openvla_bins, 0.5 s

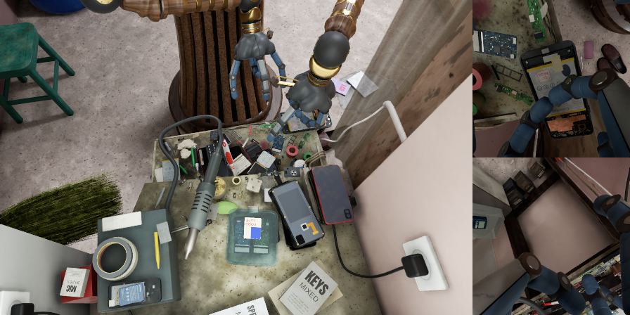R 77 -241 1127, 15 84 52, 20 49 -85, 28, tips 0 34 119, 83 0 186, 0 81 180, -85 0 186. L 198 -120 1024, -9 47 88, -61 -72 32, 0, tips 0 9 162, 121 0 175, 0 -11 162, -121 0 175. Camera 1721, -1 -40 -92

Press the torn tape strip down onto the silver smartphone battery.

142 123 134 128 128 128 51 128 127 127 123 128 127 128 133 128 134 128 127 128 129 130 128 128 128 0 128 128 128 128 128 128 128 128 128 128 128 128
